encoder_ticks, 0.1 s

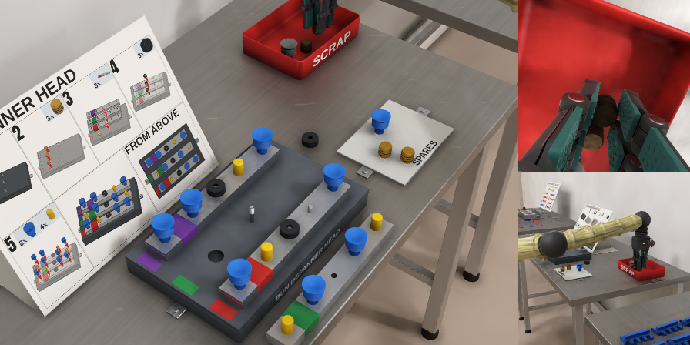R joints 121 65 62 64 -79 -96 -78, 768 -743 908, -1 0 -100, -97 25 1, 20. Torso joints 429. Base. Camera 343 642 1871, 27 -66 -70, -93 -38 0
3422,2786,2750,2781,1153,960,1157,20,429,0,0,2048

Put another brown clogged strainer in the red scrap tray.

3405,2794,2762,2795,1144,972,1165,10,429,0,0,2048
